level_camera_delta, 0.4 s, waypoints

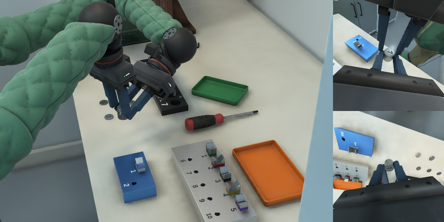R -137 572 862, 7 99 7, -69 0 72, 34. L -127 594 872, -63 47 -62, -70 0 72, 27. Camera 699, -3 57 82, 100 5 0

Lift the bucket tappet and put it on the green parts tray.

R497486498495500505511 L500500500500500500473
